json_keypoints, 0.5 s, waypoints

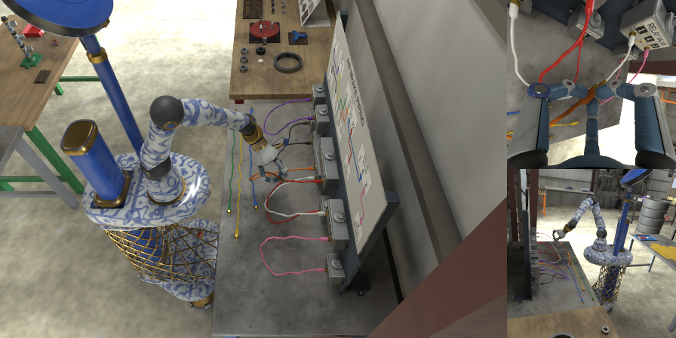R 525 -14 240, 51 -45 -73, -27 -89 35, 13, tips 0 -15 131, 13 8 129, -11 8 132. Base. Camera 475 -745 1305, -4 59 -81, 100 3 -3
{"arm": {"points": [463.5, 39.5, 327.5, 529.4, 0.6, 233.7, 520.3, -29.0, 245.4], "thumb": [0.0, -14.8, 131.3], "index": [13.4, 7.7, 129.4], "middle": [-10.9, 7.7, 131.9]}, "base": [0.0, 0.0, 0.000]}

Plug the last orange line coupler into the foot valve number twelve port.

{"arm": {"points": [499.1, 89.1, 328.7, 574.4, 88.4, 234.7, 579.9, 70.0, 241.5], "thumb": [0.0, -9.3, 127.9], "index": [14.4, 7.7, 130.5], "middle": [-3.9, -0.3, 124.9]}, "base": [0.1, 0.0, 0.000]}
